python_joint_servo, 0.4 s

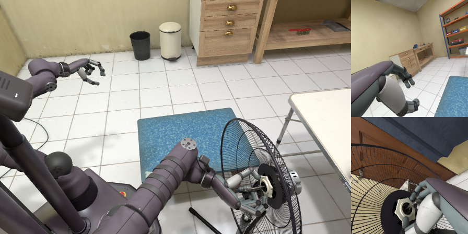R joints -14 -32 -13 131 70 -85 24, 344 -543 799, 72 -69 6, -64 -70 -32, 26, tips 15 12 122, 15 72 123, 7 35 80, -9 32 70, -22 32 62. L joints -25 -44 -11 133 -42 29 39, 427 300 794, 50 -30 -81, -87 -18 -47, 34, tips 15 -17 139, 24 -66 140, 6 -66 141, -9 -32 70, -22 -32 62. Torso joints 27. Camera -80 -558 1406, 57 45 -69, 61 -79 -2
right.servo_j([-0.250, -0.554, -0.229, 2.284, 1.229, -1.486, 0.424])
right.gripper.move(0.026)
right.move_thumb(0.015, 0.012, 0.122)
right.move_index(0.015, 0.072, 0.123)
right.move_middle(0.007, 0.035, 0.080)
right.move_ring(-0.009, 0.032, 0.070)
right.move_little(-0.022, 0.032, 0.062)
left.servo_j([-0.442, -0.761, -0.188, 2.318, -0.737, 0.501, 0.676])
left.gripper.move(0.034)
left.move_thumb(0.015, -0.017, 0.139)
left.move_index(0.024, -0.066, 0.140)
left.move_middle(0.006, -0.066, 0.141)
left.move_ring(-0.009, -0.032, 0.070)
left.move_little(-0.022, -0.032, 0.062)
torso.move(0.027)

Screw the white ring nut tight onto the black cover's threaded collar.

right.servo_j([-0.171, -0.503, -0.204, 2.372, 1.036, -1.534, 0.329])
right.gripper.move(0.027)
right.move_little(-0.022, 0.032, 0.063)
left.servo_j([-0.443, -0.761, -0.189, 2.317, -0.736, 0.502, 0.675])
left.move_middle(0.006, -0.067, 0.141)
left.move_little(-0.022, -0.032, 0.063)
